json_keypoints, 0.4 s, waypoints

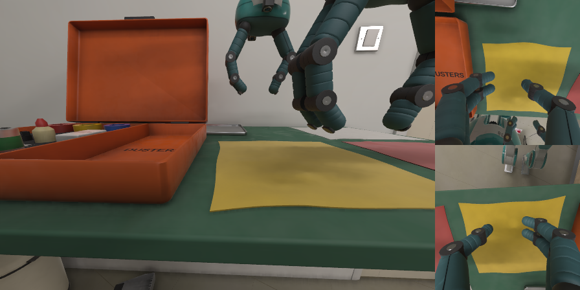R 347 -81 977, 1 0 -100, -17 99 0, 47, tips 0 -33 146, 12 31 146, -12 32 146. L 491 4 1023, -1 1 -100, 17 -99 -1, 43, tips 0 32 145, 12 -28 146, -12 -28 146. Base. Head 12 14. Camera 190 19 981, 95 19 -25, 20 -98 0
{"right": {"points": [345.8, -80.9, 1097.4, 352.2, -114.3, 977.5, 341.0, -48.2, 977.2], "thumb": [0.0, -32.8, 145.6], "index": [11.5, 31.3, 146.1], "middle": [-11.5, 31.5, 146.4]}, "left": {"points": [492.1, 3.1, 1142.6, 496.8, -26.6, 1022.3, 486.1, 35.4, 1023.0], "thumb": [0.0, 31.6, 144.9], "index": [11.5, -28.4, 145.8], "middle": [-11.5, -28.4, 145.8]}, "base": [0.0, 0.0, 0.000], "head": [0.202, 0.248]}

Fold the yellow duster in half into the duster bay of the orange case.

{"right": {"points": [344.2, -71.6, 1070.7, 350.6, -104.9, 950.8, 339.4, -38.8, 950.6], "thumb": [0.0, -32.5, 145.6], "index": [11.5, 30.9, 146.2], "middle": [-11.5, 31.8, 146.4]}, "left": {"points": [519.3, -42.2, 1071.7, 524.6, -74.7, 951.5, 513.6, -7.7, 952.0], "thumb": [0.0, 33.4, 146.1], "index": [11.5, -31.6, 146.9], "middle": [-11.5, -31.6, 146.9]}, "base": [0.0, 0.1, 0.000]}
